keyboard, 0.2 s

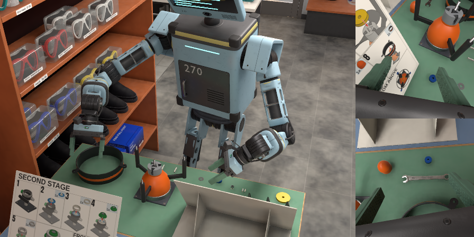R -379 1065 1337, -9 81 -58, -99 0 16, 110. L 122 1075 1221, -78 63 -2, 5 9 100, 76. Base. Camera 1259, 0 56 83, 100 1 0

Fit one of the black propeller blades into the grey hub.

L> d49 f4 s14 q1 j3
